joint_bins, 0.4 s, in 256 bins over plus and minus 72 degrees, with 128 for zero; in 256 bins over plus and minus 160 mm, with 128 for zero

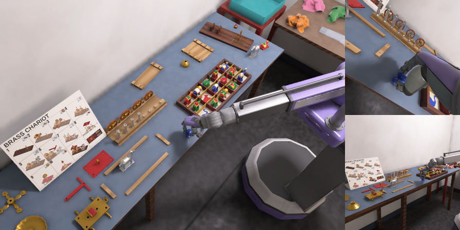R joints -72 80 227 -33 -59 68, 360 724 57, -1 5 -100, 95 30 0, 24, tips 14 26 122, 24 64 123, 6 67 122, -8 29 72, -16 29 63. Torso joints 682. Base. Camera -262 1300 1405, 46 -34 -82, -53 -84 5

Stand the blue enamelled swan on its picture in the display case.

129 138 117 131 120 121 25 128 128 128 128 128 128 128 128 128 128 128 128 128 128 128 128 128 128 128
